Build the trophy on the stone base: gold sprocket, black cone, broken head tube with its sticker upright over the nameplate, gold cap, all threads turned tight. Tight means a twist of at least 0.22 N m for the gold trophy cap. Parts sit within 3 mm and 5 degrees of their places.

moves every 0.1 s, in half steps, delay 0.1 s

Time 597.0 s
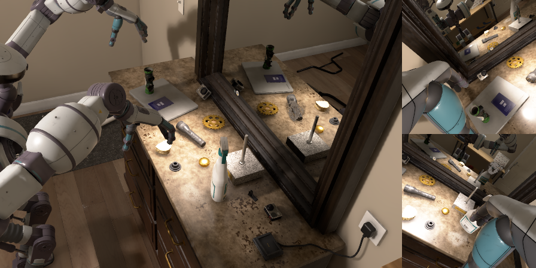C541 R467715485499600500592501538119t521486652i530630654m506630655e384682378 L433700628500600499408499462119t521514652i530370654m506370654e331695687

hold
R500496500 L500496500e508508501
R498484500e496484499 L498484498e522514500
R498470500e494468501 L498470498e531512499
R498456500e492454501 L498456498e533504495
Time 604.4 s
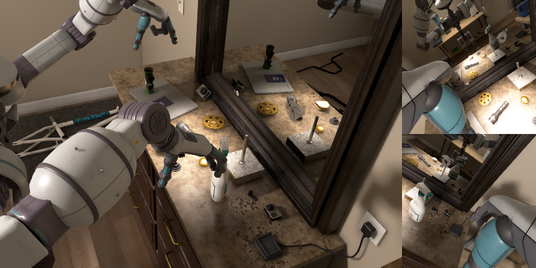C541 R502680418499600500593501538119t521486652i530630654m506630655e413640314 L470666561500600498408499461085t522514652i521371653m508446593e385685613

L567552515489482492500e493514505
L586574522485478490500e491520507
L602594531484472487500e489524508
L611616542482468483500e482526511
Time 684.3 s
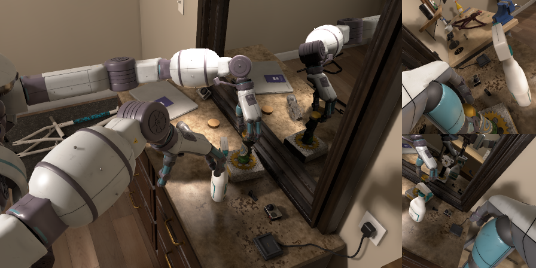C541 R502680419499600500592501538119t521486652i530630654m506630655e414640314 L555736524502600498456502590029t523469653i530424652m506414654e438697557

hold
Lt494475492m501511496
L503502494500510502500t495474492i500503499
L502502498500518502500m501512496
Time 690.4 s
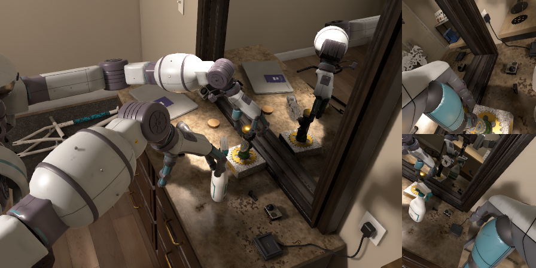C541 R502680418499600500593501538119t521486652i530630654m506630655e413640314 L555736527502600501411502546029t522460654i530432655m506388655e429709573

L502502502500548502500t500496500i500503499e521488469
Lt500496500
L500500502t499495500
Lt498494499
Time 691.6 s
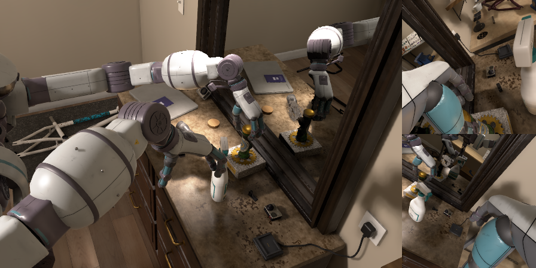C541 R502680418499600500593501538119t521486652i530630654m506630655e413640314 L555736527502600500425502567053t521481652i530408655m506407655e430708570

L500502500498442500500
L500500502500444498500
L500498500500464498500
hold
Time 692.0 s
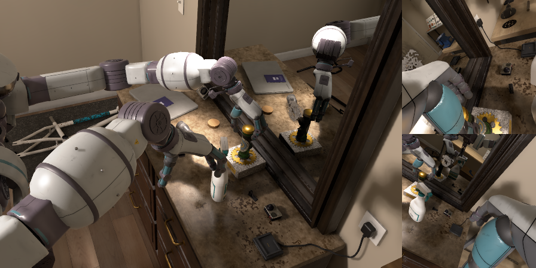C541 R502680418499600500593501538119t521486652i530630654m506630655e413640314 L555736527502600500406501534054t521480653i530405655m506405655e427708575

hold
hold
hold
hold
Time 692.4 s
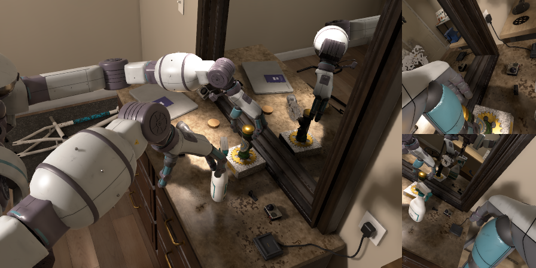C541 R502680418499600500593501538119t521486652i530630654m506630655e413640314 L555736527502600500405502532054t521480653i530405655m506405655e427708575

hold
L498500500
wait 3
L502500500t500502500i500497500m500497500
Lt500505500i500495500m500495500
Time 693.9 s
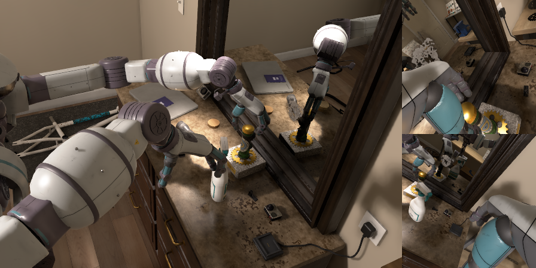C541 R502680418499600500593501538119t521486652i530630654m506630655e413640314 L558735532502600499401502514064t521484653i530400655m506400655e427706575

L505498505500454498500
L504500501500456498500
L502500498500464500500
L500498500502476500500
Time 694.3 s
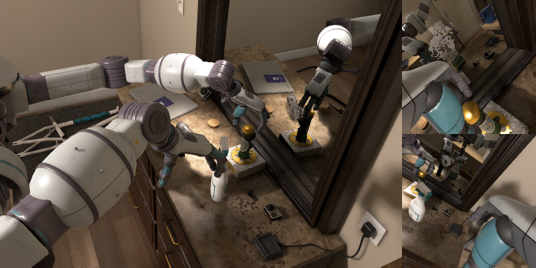C541 R502680418499600500593501538119t521486652i530630654m506630655e413640314 L559735533502600499401502484064t521484653i530400655m506400655e428705574

L500500500
Le500492500
hold
hold
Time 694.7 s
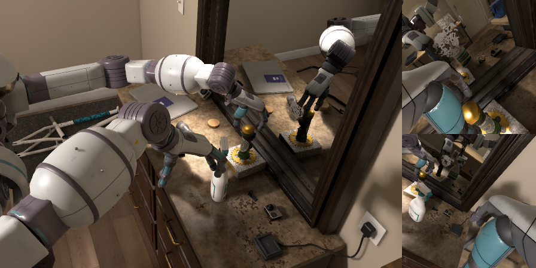C541 R502680418499600500593501538119t521486652i530630654m506630655e413640314 L559735533502600500402502479064t521484653i530400655m506400655e429704573

L500504500500502500500
L500510500500504500500
L500516500500508500500
L500520500500510500500
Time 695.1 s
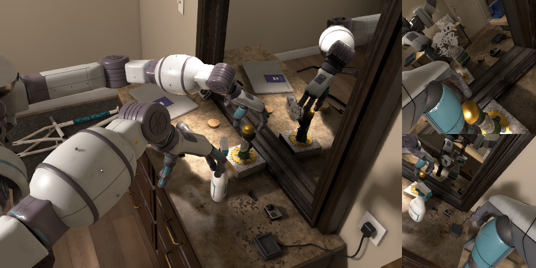C541 R502680418499600500593501538119t521486652i530630654m506630655e413640314 L559737533502600501402502482064t521484653i530400655m506400655e428705574

L500518500500510500500
L500514500500508500500
hold
L500502500
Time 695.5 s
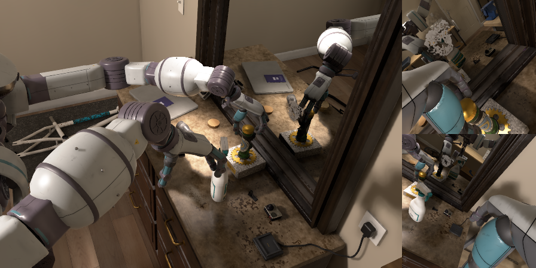C541 R502680418499600500593501538119t521486652i530630654m506630655e413640314 L559740533502600501401502488064t521484653i530400655m506400655e428707574

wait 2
Lt501495500i500504500m500504500
Lt501493500i500505500m500505500
Li500505500m500505500
Lt500496500i500506500m500505500
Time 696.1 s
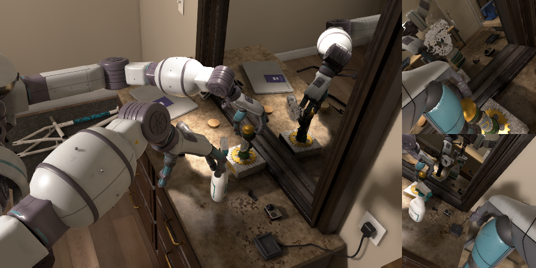C541 R502680418499600500593501538119t521486652i530630654m506630655e413640314 L559740533502600501401502488055t522479653i530404655m506404655e428707574

Lt500496500i500506500m500505500
Li500506500m500505500
Lt500496500i500506500m500505500
Lt500496500i500506500m500505500
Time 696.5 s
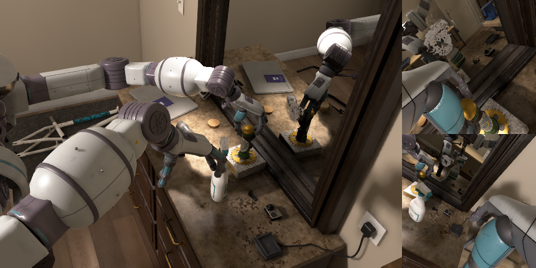C541 R502680418499600500593501538119t521486652i530630654m506630655e413640314 L559740533502600501401502488044t522475653i530412655m506410655e428707574

Lt500496500i500507500m500505500
Lt500501500i500503500m500505500
Lt500499500m500501500
Lt500494499i500505498m500501499
Lt500489498i500508498m500502499
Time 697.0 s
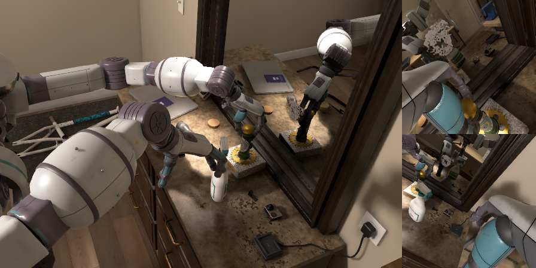C541 R502680418499600500593501538119t521486652i530630654m506630655e413640314 L559740533502600501401502488037t522473653i530416655m506415655e428707574

Lt501486498i500509498m500504499
L500500500500490500500
L500500500500472500500i500510498
L502498500500468500500
L502498502500480500500
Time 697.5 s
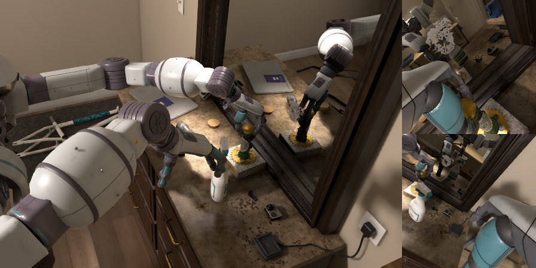C541 R502680418499600500593501538119t521486652i530630654m506630655e413640314 L559740533502600500403502476035t519472653i531417655m506415655e429706572

hold
L500500502t506487498i498508498
hold
L500498502t503493499i499504499m500502499
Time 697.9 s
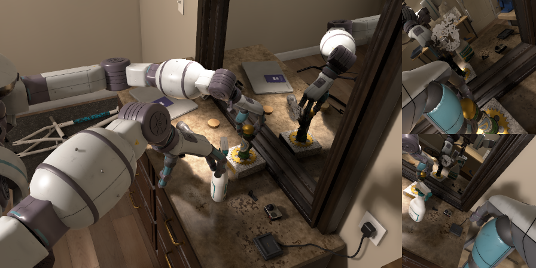C541 R502680418499600500593501538119t521486652i530630654m506630655e413640314 L559740533502600500404502471036t518472653i531418655m506415655e429706572

L500496502t499500500i501500500m500501500
Lt500501500m500499500
Li500499500
Lt501500500m500499500
Lt500501500i500499500m500498500
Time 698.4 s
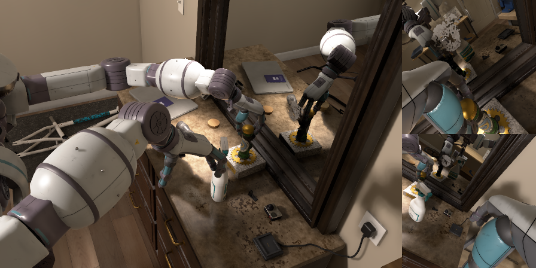C541 R502680418499600500593501538119t521486652i530630654m506630655e413640314 L559739533502600501404502471040t518475654i531415655m505414655e429706572

Lt500505500i500496500m500495500
Lt502507499i499489499m500493499
Lt503508500i498486499m500491500
Lt502507500i499489500m500490500
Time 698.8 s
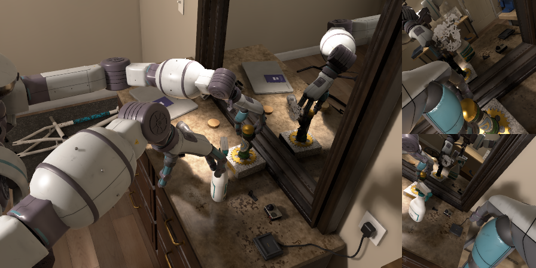C541 R502680418499600500593501538119t521486652i530630654m506630655e413640314 L559739533502600501404502471055t520481653i530405655m505406655e429706572

Lt501504500
Lt501501500i500499500
L500498500
L500494500500504500500
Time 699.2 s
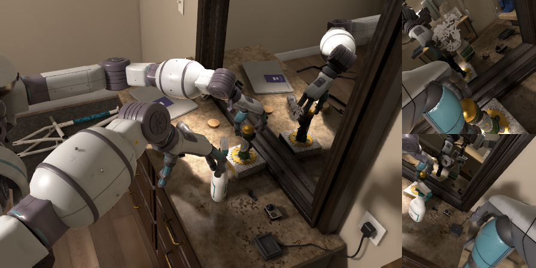C541 R502680418499600500593501538119t521486652i530630654m506630655e413640314 L559739533502600501404502471064t521485653i530400655m505399655e429706572

L500488500500508500500
L500484500500510500500
L498482500500510500500
L498486500500508500500
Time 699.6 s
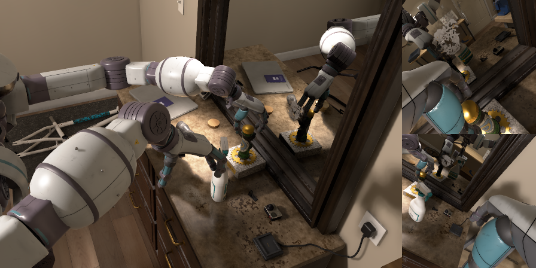C541 R502680418499600500593501538119t521486652i530630654m506630655e413640314 L559736533502600501403502477064t521484653i530400655m505399655e429705573

L500490500e497490504
hold
hold
hold
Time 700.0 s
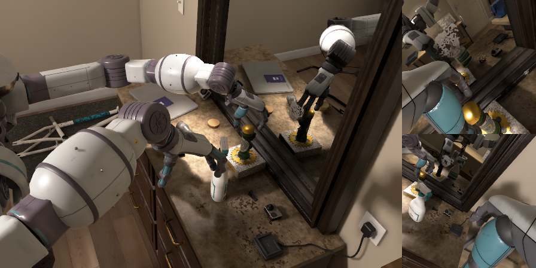C541 R502680418499600500593501538119t521486652i530630654m506630655e413640314 L559735533502600501402502479064t521484653i530400655m505399655e429704573

hold
L498506502500536500500t500496500i500504500m500504500
L498510502500570502500t500494500i500505500m500506500
L497510506500582502500i500505500e488510514
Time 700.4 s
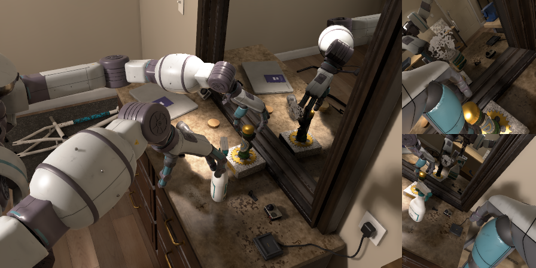C541 R502680418499600501593501538119t521486652i530630654m506630655e413640313 L558736533502600501400502502058t521481653i530403655m505403655e428706575

L499502504498582500500t500496500i500505500m500506500e500498500
L500498502498582500500t500496500i500505500m500506500
L498500500498582502500t500496500i500505500m500506500
L498500498498564502500t500496500i500505500m500506500e527486458
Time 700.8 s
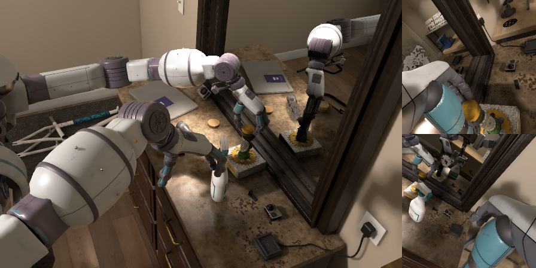C541 R502680418499600500593501538119t521486652i530630654m506630655e413640314 L558736534502600499418502557046t521476653i530410655m505410655e430706571

L500500498498532502500t500496500i500505500m500506500
L500498500500510500500t500495500i500505500m500506500
Lt500500499i500505500m500500499
Lt500499499i500501499m501502499
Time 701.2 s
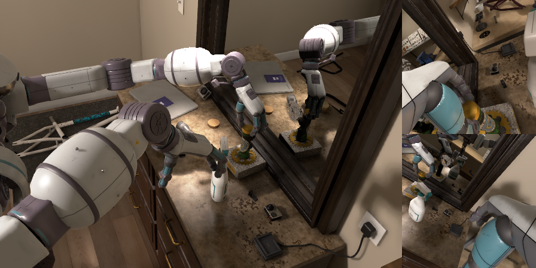C541 R502680418499600500593501538119t521486652i530630654m506630655e413640314 L558736533502600498427503569039t521474653i530414655m505414655e432704568

Lt501488498i500507498m501506498
Lt502477495i499514496m501510497
Lt502470492i499519495m500512496
Lt501477495i499515496m500510497
L500502502t501480496i500513497m501509498
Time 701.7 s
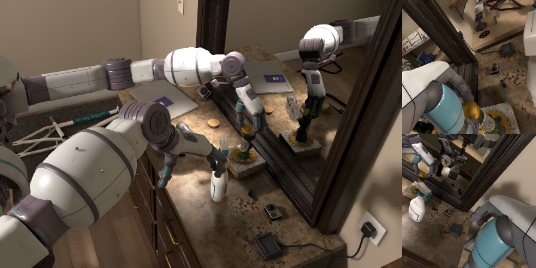C541 R502680418499600500593501538119t521486652i530630654m506630655e413640314 L558736533502600498427503569036t521472653i530415654m505415655e432704568

L500504502
L500506502m501509497
Lt502477494i499515496m501510496
Lt502475493i499517495m501511496
Lt502472492i499518495m501512496
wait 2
L500506500500486502500
L500506500500472500500
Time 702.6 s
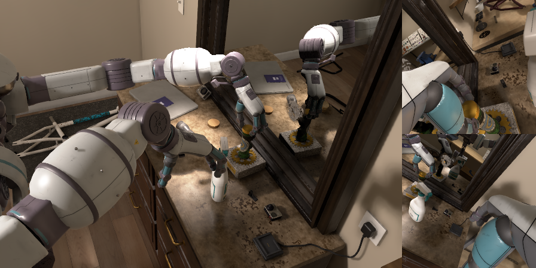C541 R502680418499600500593501538119t521486652i530630654m506630655e413640314 L558737533502600498425503566036t521471653i530416654m506415655e432704569

L500506500500466500500
L502506502500468500500
L504506503500478500500t508472493m500513496
L502506502
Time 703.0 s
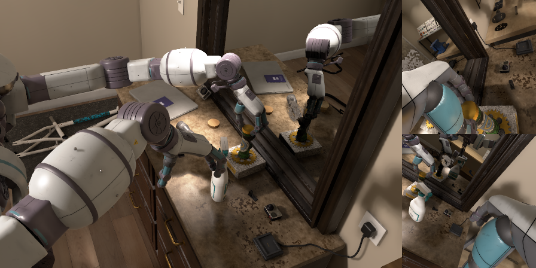C541 R502680418499600501593500538119t521486652i530630654m506630655e413640313 L558736533502600499413502550036t518471653i531417654m506414655e429705573

hold
hold
L502506502500484500500t508471492e492496511
L502508502500470500500
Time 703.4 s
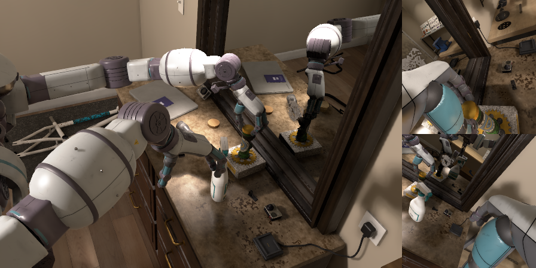C541 R502680418499600500593501538119t521486652i530630654m506630655e413640314 L558736533502600499411502546035t519472653i531417654m506415655e428704574

L502508502500464500500
L500508502498468500500
L500508500500478500500
L500508500500490500500
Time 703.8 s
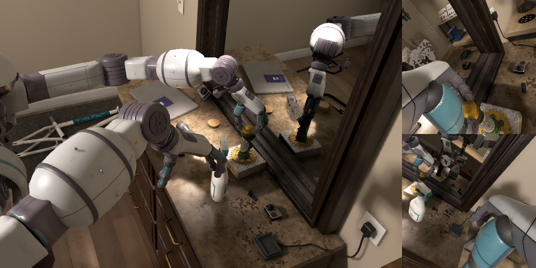C541 R502680418499600500593501538119t521486652i530630654m506630655e413640314 L558736533502600499404502527035t521471653i530416654m505415655e427703576

hold
hold
L500504500500476500500t506477495i499515496m501509497
L502500500500452500500t506481496i499512497m501508498e497482506
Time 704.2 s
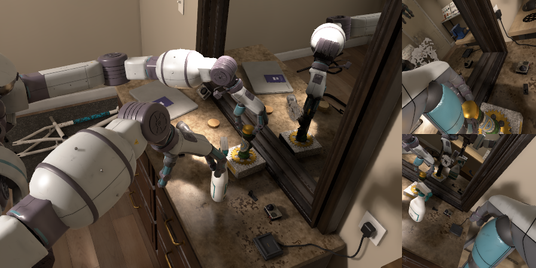C541 R502680418499600500593501538119t521486652i530630654m506630655e413640314 L558736533502600499402502521036t521471653i530416654m505415655e427703576

L502500500500440500500t506483497i499511497m500507498
L502500500500438498500t504485497i499509498
L502500500500438498500t502487498i499509498
L502500500500438498500t501488498m501506498
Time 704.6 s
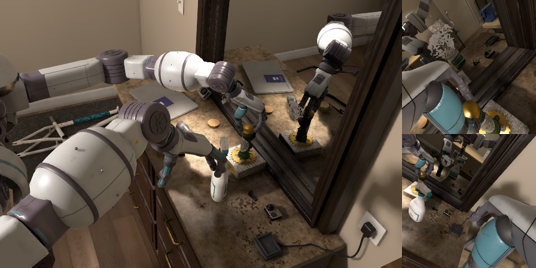C541 R502680418499600500593501538119t521486652i530630654m506630655e413640314 L559736533502600500402502478036t524472653i530415655m505415655e428700575

L502500498502438498500i499509498m501505498e522480463
L502500500502438498500t500489498i500508498
L502498500502440500500
L502498500500440500500
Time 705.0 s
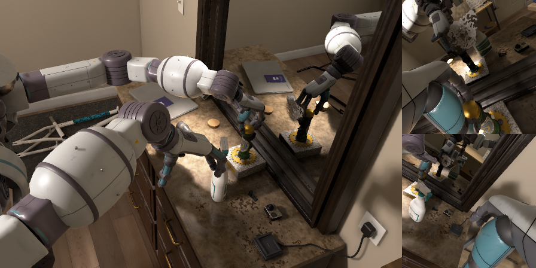C541 R502680418499600500593501538119t521486652i530630654m506630655e413640314 L559736533502600500421502439037t524473653i530415655m505415654e433697566

L504498501502438498500t500489498i499507498e533486434
L504498503502438498500
L502496502502440498500m500504499
L502496502502444498500i500506499
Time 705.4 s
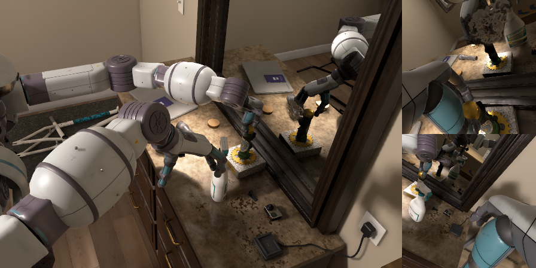C541 R502680418499600500593501538119t521486652i530630654m506630655e413640314 L559737534501600500454501411037t523473653i530416654m505416654e440695553

L502496502504462501500
L502496502504484501500
hold
hold
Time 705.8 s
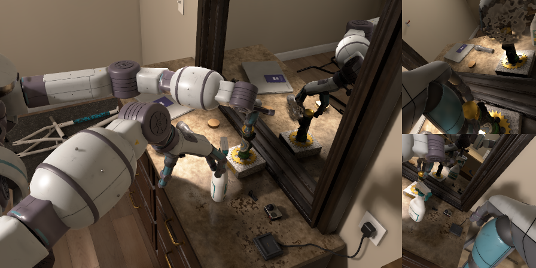C541 R502680418499600500593501538119t521486652i530630654m506630655e413640314 L559737534501600502469502405037t522473653i530416655m505416655e442694546

L502494502t501491499i499504499m501503499
Lt500497500i500501500m500501500
Lt499500500i500499500m500499500
Lt500500499
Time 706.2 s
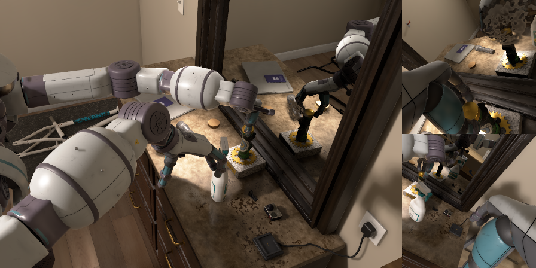C541 R502680418499600500593501538119t521486652i530630654m506630655e413640314 L560736534501600502469502405039t522475654i530416655m505415655e442694546

L500496500i500499500m500499500
L500498500500506500500t501500500i500498500m500498500e496492510
L500500498500538500500t500502500i500496500m500496500e479498557
L498500498500574502500t500506500i500492500m500492500
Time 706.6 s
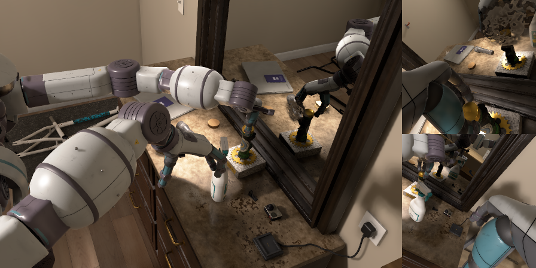C541 R503680418499600501593501538119t521486652i530630654m506630655e413640314 L560736533501600502459503409043t522477653i530413655m505413655e441693550

L494504501500594502500t499508500i500490500m500490500
L494500501498598502500t500508500i500489500m500489500e449518605
L496502499498598502500t500504500
L498500498498592500500t500501500
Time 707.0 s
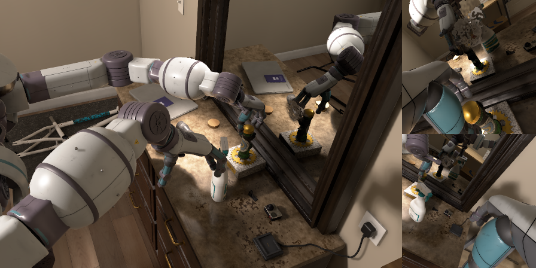C541 R502680419499600501593500538119t521486652i530630654m506630655e413640313 L559736534501600502411502454064t522485653i530401655m505400655e431697570

L498502498496560499500
L500500500496524499500t500499500m501500500
L500500498
hold
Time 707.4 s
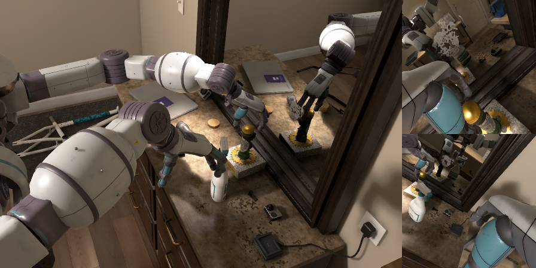C541 R502680418499600500593501538119t521486652i530630654m506630655e413640314 L559736533502600501402502479064t522484653i530400655m506399655e428699574

hold
L500504500500502500500
L500510500500504500500
L500514498498506500500e495504505
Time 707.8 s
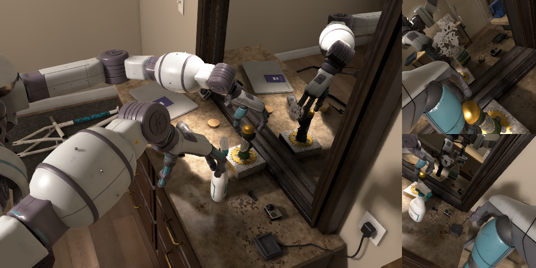C541 R502680418499600500593501538119t521486652i530630654m506630655e413640314 L559737533502600501402502480064t522484653i530400655m506399655e428700575

L498516498498508500500
L498514498500508500500
L498514498500506500500
hold
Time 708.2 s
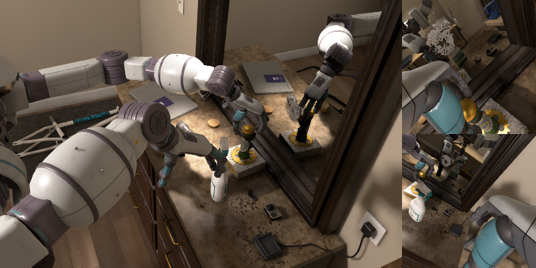C541 R502680418499600500593501538119t521486652i530630654m506630655e413640314 L559739533502600500401502485064t522484653i530400655m506399655e427701576

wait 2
Lt500498500i500502500m500502500
Lt500495500i500505500m500506500
hold
Lt500496500i500505500m500506500
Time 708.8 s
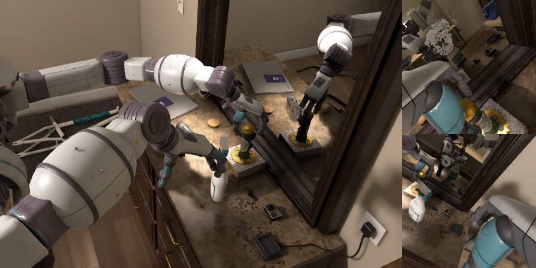C541 R502680418499600500593501538119t521486652i530630654m506630655e413640314 L559740533502600500401502486058t522481653i530403655m506403655e427702576

Lt500496500i500505500m500506500
Li500505500m500506500
Lt500496500i500505500m500506500
Lt500496500i500505500m500506500
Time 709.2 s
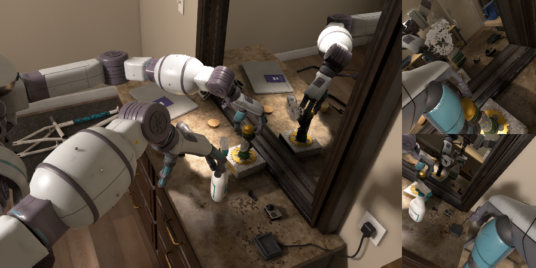C541 R502680418499600500593501538119t521486652i530630654m506630655e413640314 L559740533502600500401502486048t522477653i530408655m506410655e427702576

Lt500496500i500505500m500506500
Lt499496500i500505500m500501499
L500500500t499496500i500505500
Lt500501500i500505500
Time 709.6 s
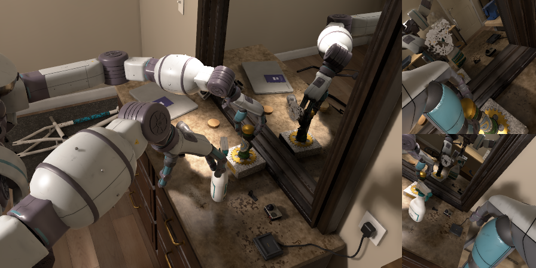C541 R502680418499600500593501538119t521486652i530630654m506630655e413640314 L559740533502600500401502486038t522473653i530415655m506414655e427702576

Lt500497499i500502499m500503499
Lt501492499i500504499m500504500
L500500500500498500500t501488498i499506498m500505499
L500500500500486500500t501491499i499505499
L500500500500474500500t500491499i500506499
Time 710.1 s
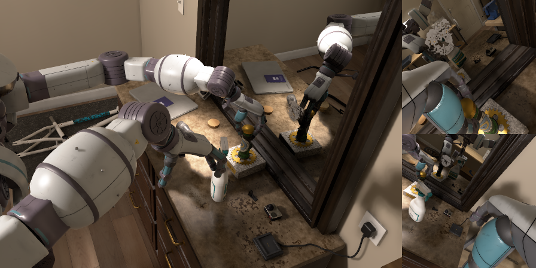C541 R502680418499600500593501538119t521486652i530630654m506630655e413640314 L559740533502600500402502482036t522472653i530416655m506415654e428701575

L500498500500478500500
Lt500490498i500507498
Lt501489498m500505499
L500500500
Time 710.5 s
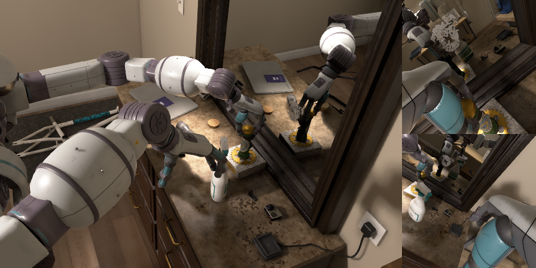C541 R502680418499600500593501538119t521486652i530630654m506630655e413640314 L559740533502600500404502473036t521472653i530417654m506415655e429701574

Lt501492498i499505499m500503499
L500498500t500497500i500502500m500501500
L500496500t500501500i501500500m500499500
Li500499500
Lt500501500m500499500
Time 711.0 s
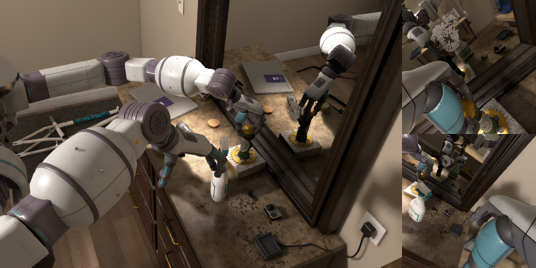C541 R502680418499600500593501538119t521486652i530630654m506630655e413640314 L559739533502600500404502473039t521474654i531416655m506414655e429701574

Li500499500m500499500
Lt500503500i500497500m500497500
Lt500506500i500491500m500493500
Lt500508500i500488500m500491500
Lt500509500i500488500m500490500
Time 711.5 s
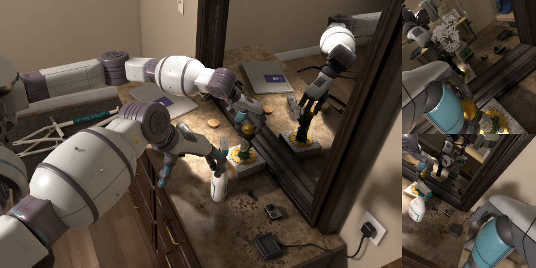C541 R502680418499600500593501538119t521486652i530630654m506630655e413640314 L559739533502600500404502473049t521478654i530409655m506408655e429701574

Lt500505500
Li499497500
hold
L500496500500502500500
